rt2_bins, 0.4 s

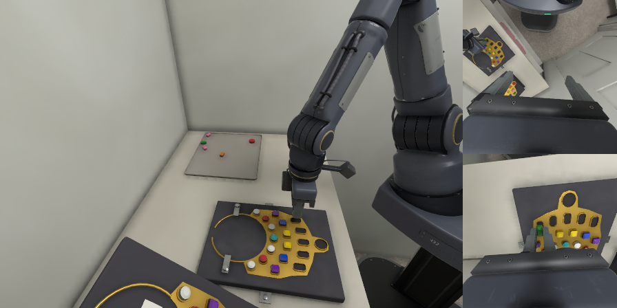R 356 -330 63, 0 0 -100, 75 66 -1, 13. L 376 31 467, 0 0 -100, 0 100 0, 110. Base. Camera 722 -117 518, -50 -65 -57, -77 64 -5

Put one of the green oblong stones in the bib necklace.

0 128 128 123 128 128 128 255 128 128 128 128 128 128 0 128 128 128
